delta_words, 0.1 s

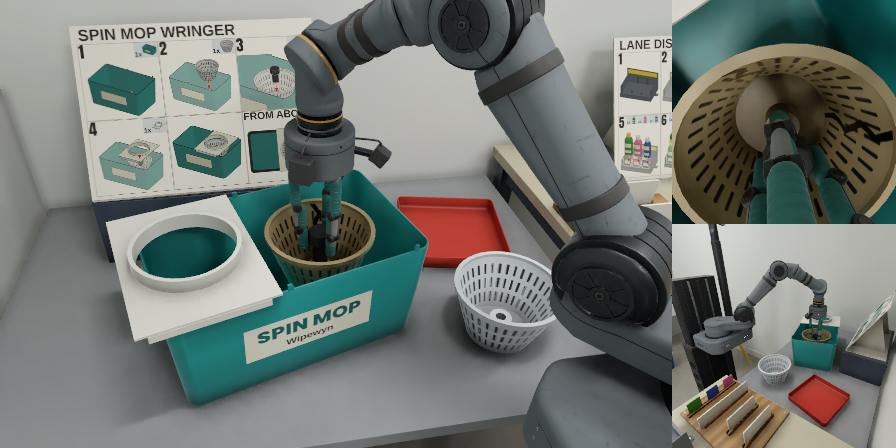R -16 537 685, 0 100 0, -62 0 79, 38. Camera 691, 1 59 80, 100 -2 0

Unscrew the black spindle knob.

R up 1 near 1 ccw 29 close 8
